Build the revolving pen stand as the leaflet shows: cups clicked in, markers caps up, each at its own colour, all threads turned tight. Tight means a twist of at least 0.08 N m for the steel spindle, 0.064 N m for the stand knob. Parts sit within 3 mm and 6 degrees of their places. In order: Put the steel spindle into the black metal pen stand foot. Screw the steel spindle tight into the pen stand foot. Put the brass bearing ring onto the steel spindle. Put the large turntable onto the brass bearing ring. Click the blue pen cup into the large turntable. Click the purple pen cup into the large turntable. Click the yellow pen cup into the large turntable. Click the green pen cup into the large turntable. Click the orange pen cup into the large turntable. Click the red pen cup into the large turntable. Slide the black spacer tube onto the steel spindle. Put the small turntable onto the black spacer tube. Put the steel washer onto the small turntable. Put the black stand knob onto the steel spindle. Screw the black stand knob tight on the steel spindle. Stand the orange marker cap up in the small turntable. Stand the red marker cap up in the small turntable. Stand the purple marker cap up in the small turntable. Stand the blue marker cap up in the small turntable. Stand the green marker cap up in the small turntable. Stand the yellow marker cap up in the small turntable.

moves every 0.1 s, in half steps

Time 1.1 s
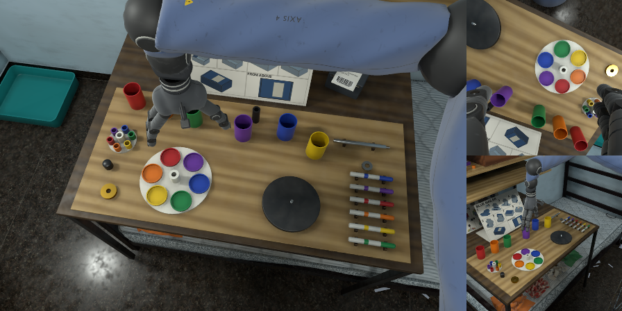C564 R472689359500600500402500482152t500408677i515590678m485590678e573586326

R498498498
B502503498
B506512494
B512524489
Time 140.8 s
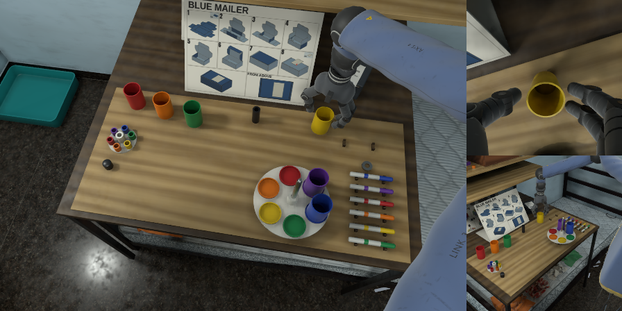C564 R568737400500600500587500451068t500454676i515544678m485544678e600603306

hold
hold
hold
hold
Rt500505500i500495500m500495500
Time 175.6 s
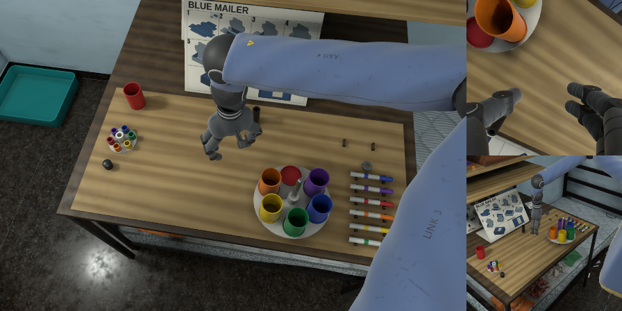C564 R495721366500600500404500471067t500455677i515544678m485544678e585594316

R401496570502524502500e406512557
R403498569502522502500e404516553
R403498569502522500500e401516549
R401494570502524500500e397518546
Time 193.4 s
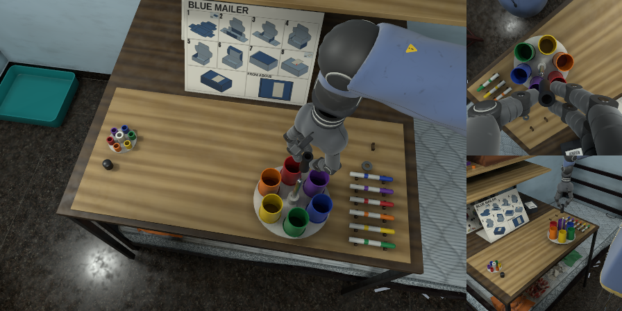C564 R542683337500600501436499576013t500482676i515518678m485516678e623573269

hold
hold
R493518488500500502500
R489538481502500504500
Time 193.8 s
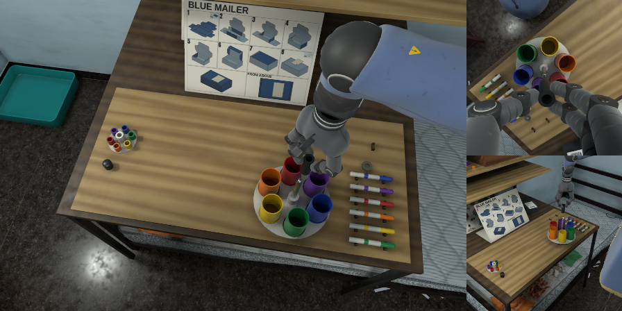C564 R542685335499600501436499576013t500482676i515518678m485516678e624575269

R493542484502500504500t500509497i500492497
R495532492
R496518494500498502500
hold
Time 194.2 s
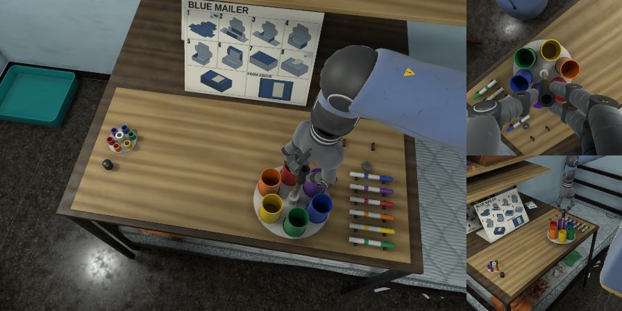C564 R541693333497600501435497576013t500481676i515518678m485516678e626579269

hold
hold
R498498498
R498502498502502502500e503502492
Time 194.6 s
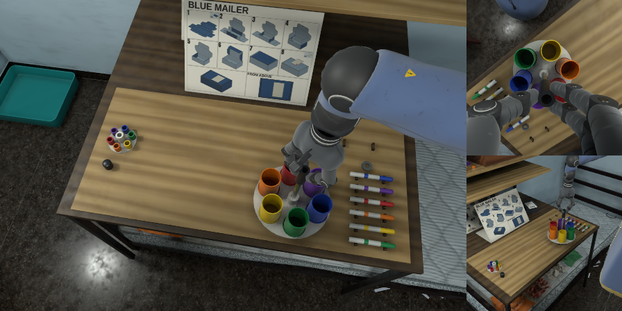C564 R541693333497600501435497576013t500481676i515518678m485516678e626580269

R498506498e505504492
R498506498
R498506498
R498506498
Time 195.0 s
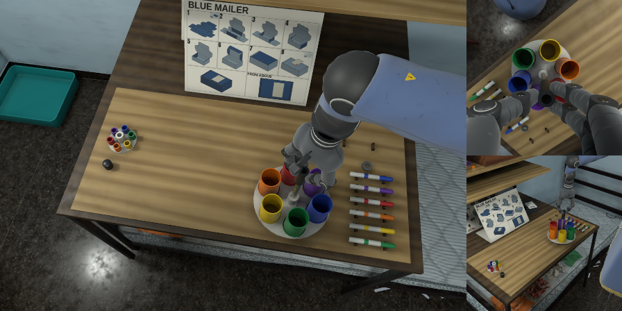C564 R541695333496600502436496576013t500481676i515518678m485516678e626580268

R498506498
R498506498
R498506496
hold
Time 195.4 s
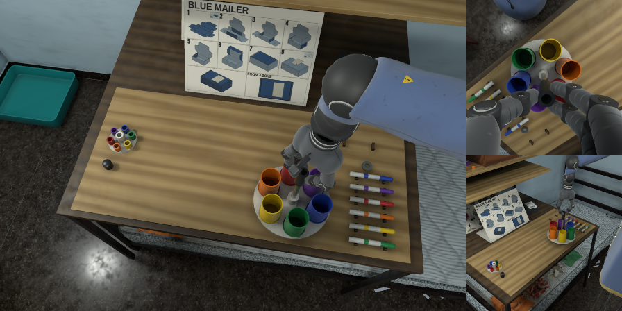C564 R541697333496600502436496576013t500481676i515518678m485516678e626581269

R498498498
hold
hold
R496520498
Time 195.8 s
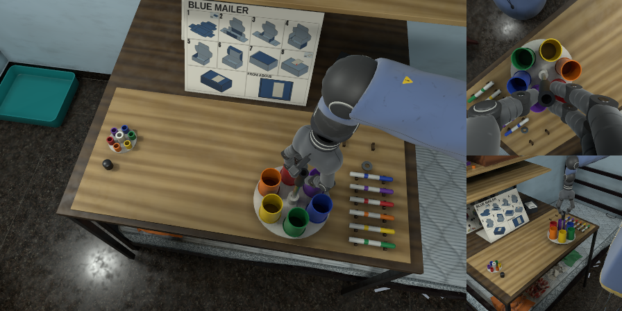C564 R541697333496600502436496576013t500481676i515518678m485516678e626581269

R496544498
R498558498
R498564498e501530512
R498566496e497526514
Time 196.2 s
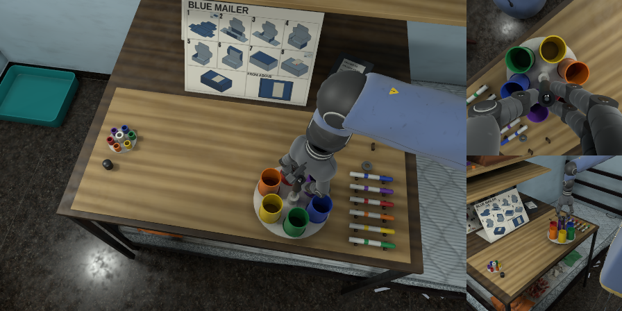C564 R541709333496600502436496576013t500481676i515518678m485516678e626586272

R498562496e505544510
R498550496e510558503
R498540496e508546501
R498520496
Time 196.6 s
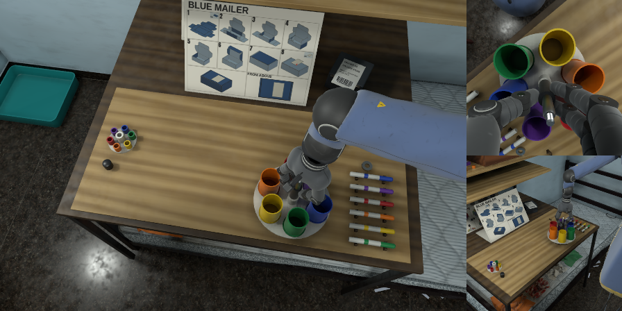C564 R541722333496600502436496576013t500482676i515518678m485516678e626595275

hold
hold
Rt500507498i500494498m500495499
Rt500502499i500498499m500498499
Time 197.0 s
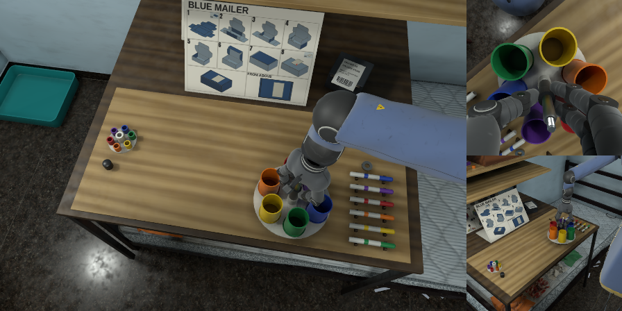C564 R541722333496600502436496576013t500482676i515518678m485516678e626595275

Rt500499500i500501500m500501500
Rt500498500i500502500m500502500
Rt500497500i500503500m500503500
Rt500496500i500504500m500504500
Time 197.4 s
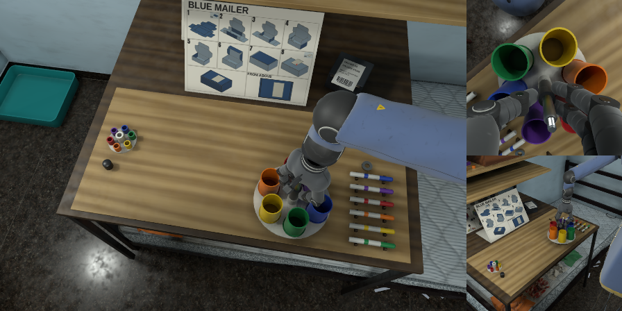C564 R541722333496600502436496576018t500479677i515520678m485519678e626595275

Rt500495500i500505500m500506499
hold
Ri500502500m500503500
hold
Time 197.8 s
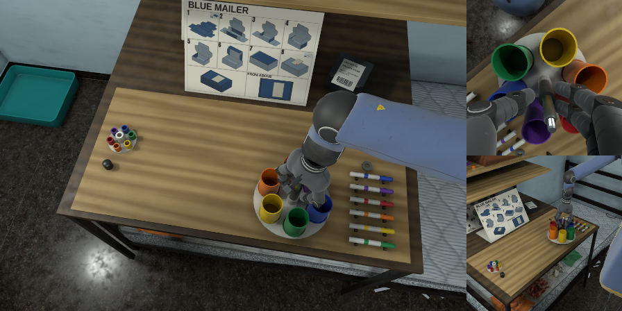C564 R541722333496600502436496576028t500474677i515525678m485525678e626595275

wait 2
R498494498
R498480498
R498462498
R498450498
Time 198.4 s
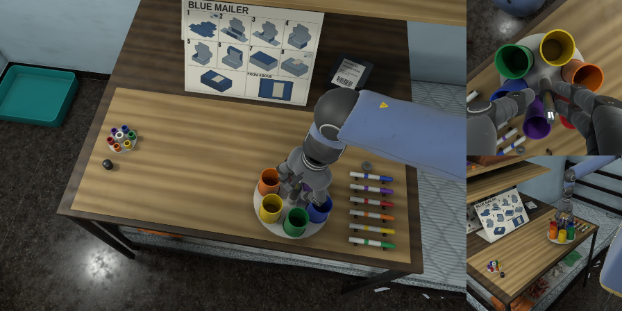C564 R541718333496600502436496576028t500474677i515525678m485525678e627594273

R498444498
R496438498e503476486
R494436500e499472490
R482442505e492472503
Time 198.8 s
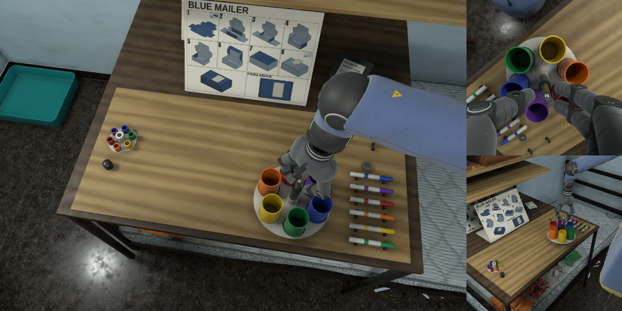C564 R540706333496600503436495576028t500474677i515525678m485525678e627589271

R465452511498496498500
R441470522500492498500
R420488532500490498500
R410498535498488498500e434480581
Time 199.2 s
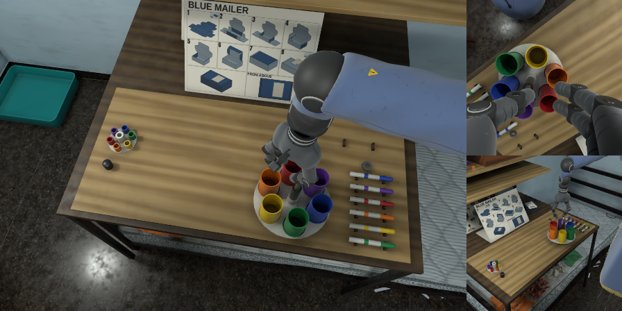C564 R529699338497600502432496573028t500474677i515525678m485525678e618583281

R402496537500488500500e428480580
R397496538500488500500e426486578
R393496540500486500500e416490580
R389496542502484500500e411492577
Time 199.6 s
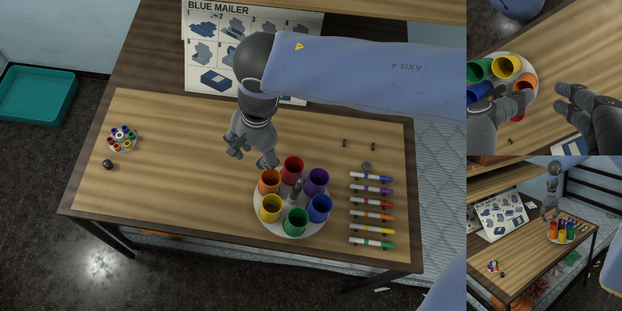C564 R507699347498600501425498566028t500474677i515525678m485525678e599578301

R385496545502484500500e405494575
R383498545500486500500e401496572
R381496547500486500500e399496566
R383498545502486500500e396500560
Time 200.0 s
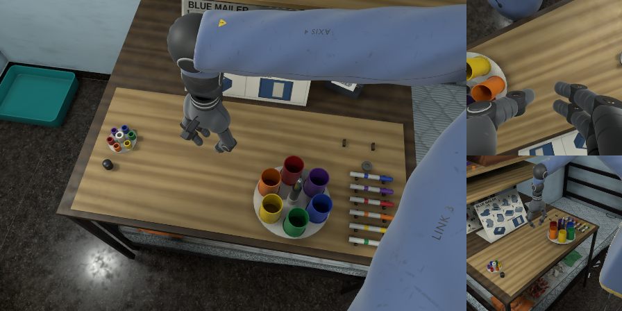C564 R481699358498600500418499557028t500474677i515525678m485525678e576576317

R381498545502484500500e396500554
R383500547502484500500e391506550
R385504545502486500500e391512544
R385518545502486500500e389522542
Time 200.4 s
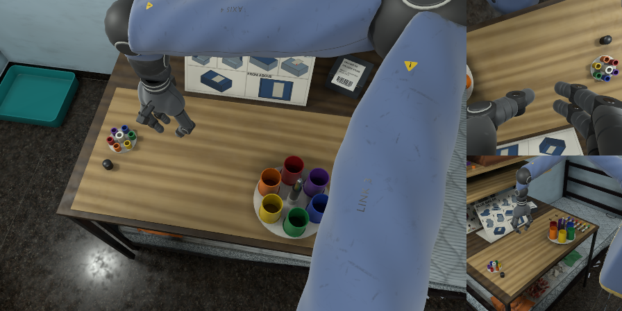C564 R455700369499600500412499547028t500474677i515525678m485525678e550576329

R389534544502484500500e387530538
R395550540502484500500e390538534
R400562537502486500500e394548530
R405566539502486500500e393552524
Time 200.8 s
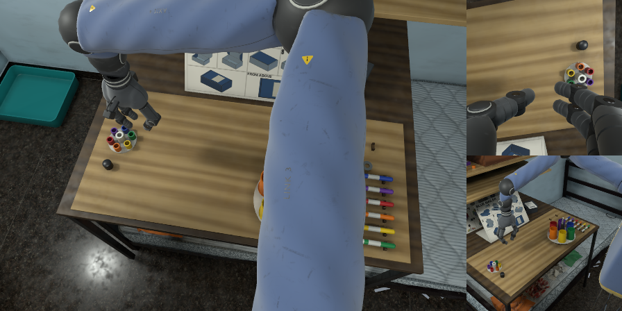C564 R432711378500600499407500536028t500474677i515525678m485525678e524583336

R408568537504486500500e397554518
R418560532504488502500e407552513
R428550527504488502500
R443542520502492500500
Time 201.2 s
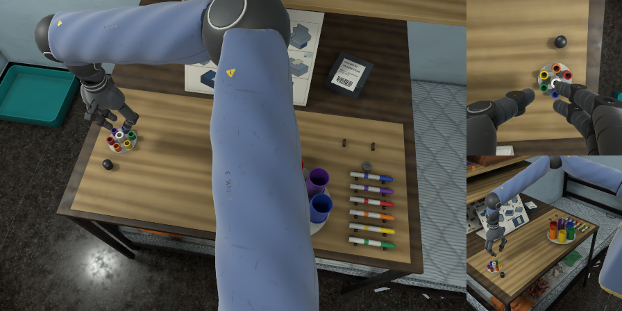C564 R413725386500600499404500527028t500474677i515525678m485525678e502593339

R459530515502496500500
R479516508
R494502502
hold
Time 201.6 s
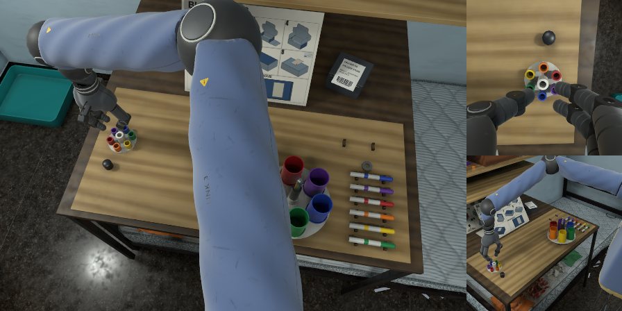C564 R408729388500600500403500525028t500474677i515525678m485525678e495598339

hold
R500528498502498500500t500496500i500504500m500504500
R500556498t500487500i500512500m500512500
R500570498500498500500t500480500i500520500m500520500e484548503
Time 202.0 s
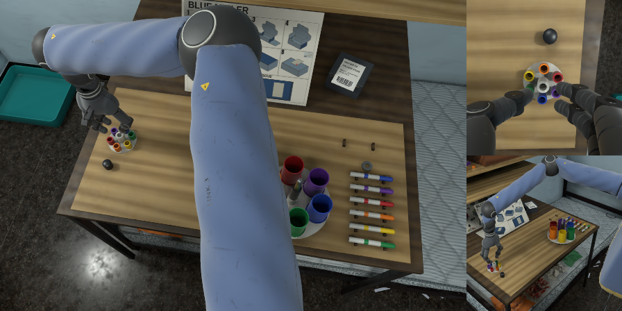C564 R408735388500600500403500524037t500470677i515529678m485529678e495602340

R500564498t500475500i500525500m500525500
R500554496t500481500i500520500m500519500
R500536498
R500520498
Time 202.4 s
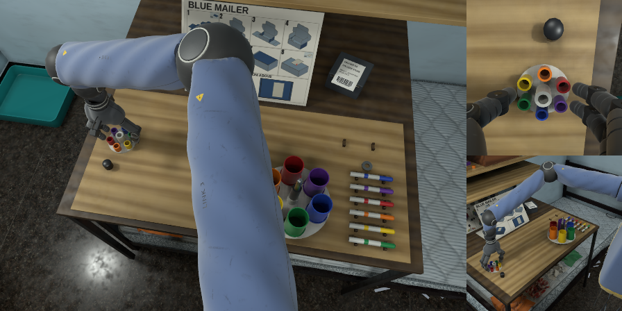C564 R408748388500600500403500524085t500445677i515553678m485553678e493610340

hold
hold
hold
Rt500504500i500496500m500496500
Ri500495500m500495500
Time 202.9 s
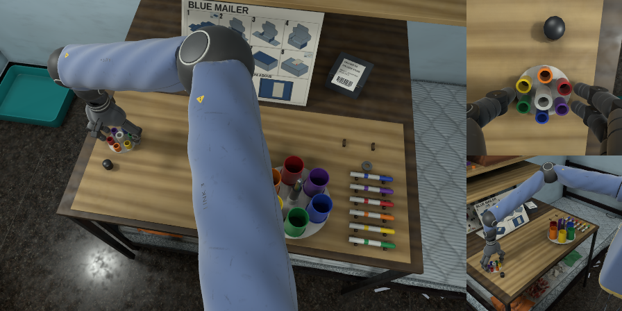C564 R408749388500600500403500524085t500446677i515553678m485552678e493610340

Rt500505500
Rt500505500i500495500m500495500
Rt500505500i500495500m500495500
Rt500505500i500495500m500495500
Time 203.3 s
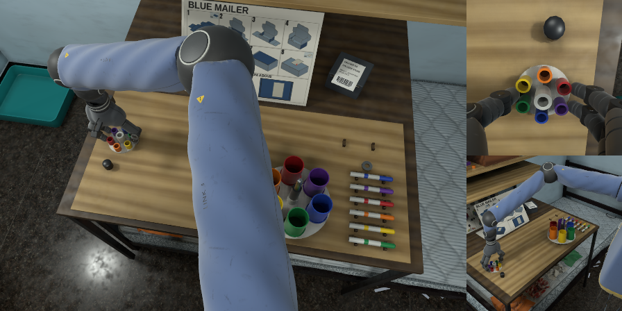C564 R408749388500600501403500524073t500452677i515547678m485547678e493610340

Rt500505500i500495500m500501500
Rt500505500i500495500m500502500
Rt500500499i500499500m500499500
Rt500505499i500496499m500494499
Rt500510498i500492499m500490499
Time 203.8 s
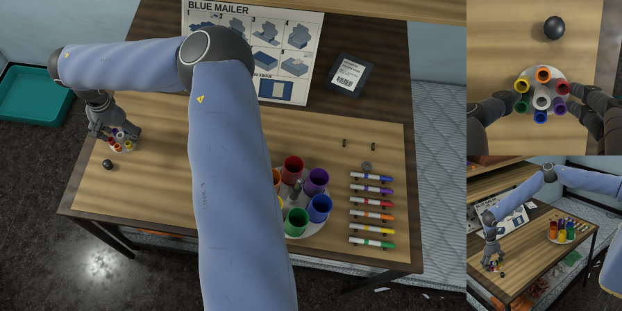C564 R408749388500600501403500524068t500454676i515545678m485545678e493610340

Rt500515497i500489498m500488498
Rt500514498m500490499
Rt500515497i500488498m500488498
Rt500514498
R498496498i500488499
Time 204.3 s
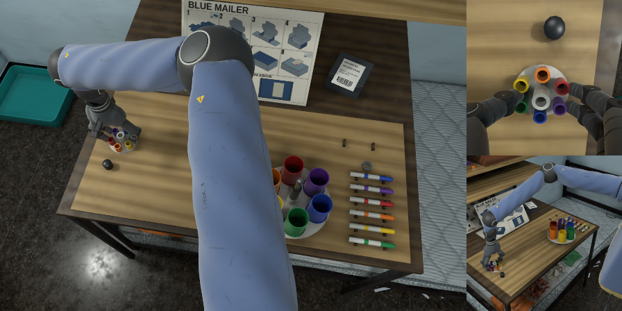C564 R408749388500600501403500524063t500457676i515543678m485543678e493610340

R498492498
R500470496
R508446493
R527422486500502500500e536448499
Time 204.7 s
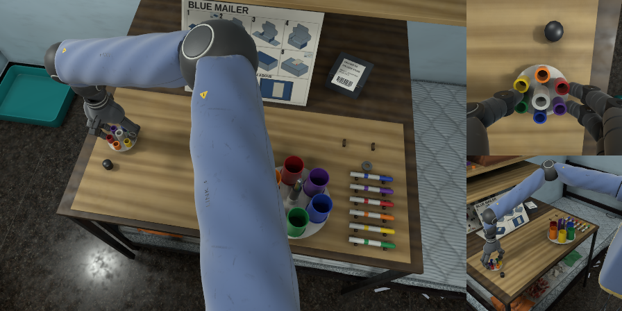C564 R409743388500600501403500524064t500457676i515543678m485543678e495606340

R550410476e560434498
R572406469500504500500e586436496
R586414464498506500500e598442491
R591414461498506500500e599442485
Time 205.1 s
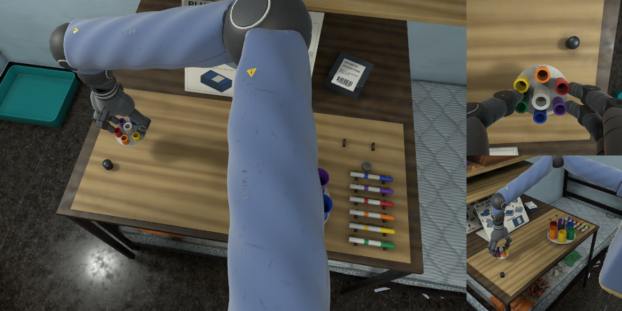C564 R424724382499600502404499527064t500457676i515543678m485543678e514591339

R593416459498506498500e599444479
R595422459496506498500e598450475
R597428457496506498500e602450468
R605442454498506498500e606460464
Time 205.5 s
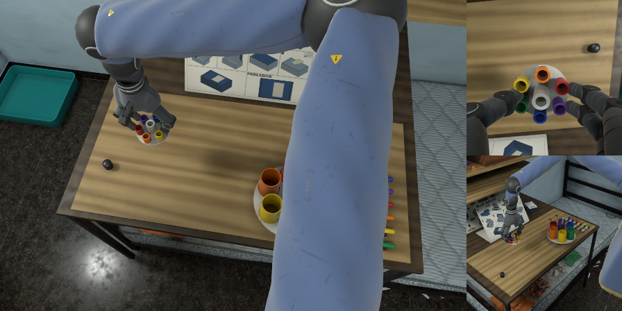C564 R445707373499600501405499531064t500457676i515543678m485543678e538578332

R611458452498506498500e607476462
R617474449e613486458
R617484449498504498500e613492454
R619486449498506498500e612498448
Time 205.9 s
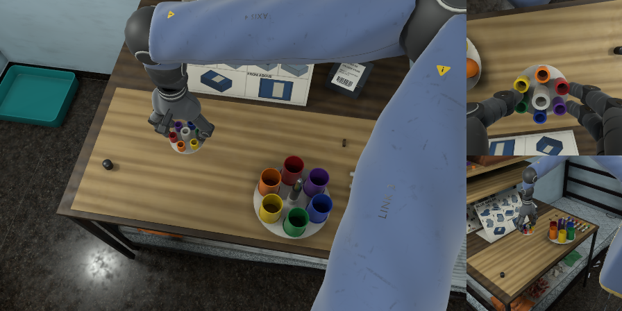C564 R471700363499600502406499534064t500457676i515543678m485543678e564573322

R619488449498506498500e612496440
R619488449498506498500e609498434
R619486449498506498500e609502428
R617488449498506498500e605508424
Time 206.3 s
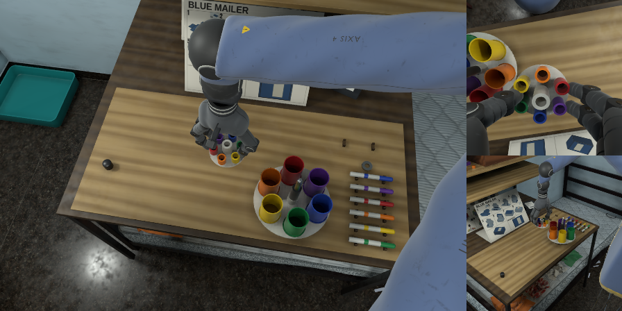C564 R497698352499600502408499539064t500457676i515543678m485543678e589572307

R619488449498506498500e602510416
R617488449498506498500e600512410
R613488452498506498500e594518409
R601490456498504498500e580522416
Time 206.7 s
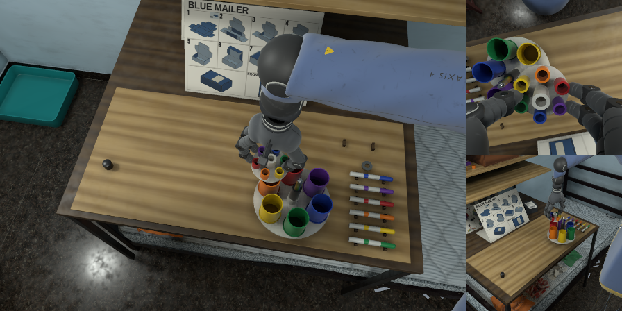C564 R523696341499600501410499543064t500457676i515543678m485543678e611575287

R589496461498504498500e565522425
R566504469
R543512479
R521510490
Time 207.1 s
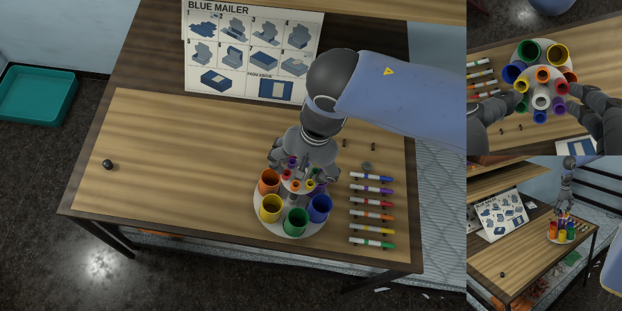C564 R539697334499600501410499544064t500457676i515543678m485543678e623579274

hold
hold
hold
R496512498
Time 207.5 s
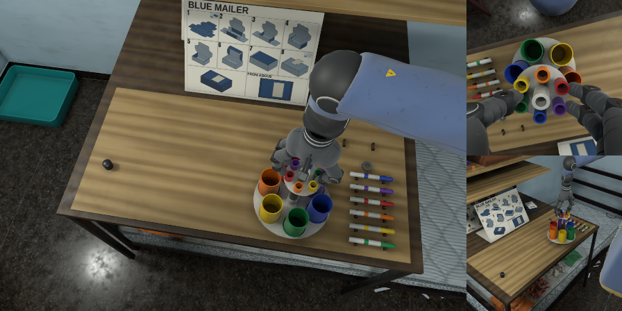C564 R540698334500600500410500544064t500457676i515543678m485543678e623580273

R492524501
R494518500
hold
R498496498502502500500
